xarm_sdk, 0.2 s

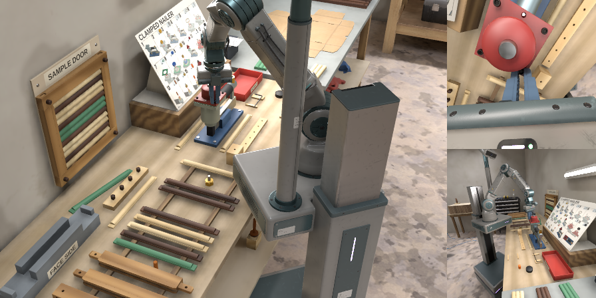R 441 191 192, 0 0 -100, -17 -99 0, 7. Base. Camera -1114 654 1179, 77 -24 -59, -31 -95 -1
arm.set_servo_cartesian([440.5, 190.5, 191.9, -179.9, 0.3, -9.6])
arm.set_gripper_position(55)
base.move(0.0, 0.0, 0.0)

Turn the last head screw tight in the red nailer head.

arm.set_servo_cartesian([441.9, 191.9, 191.8, -180.1, -0.3, -36.1])
arm.set_gripper_position(0)
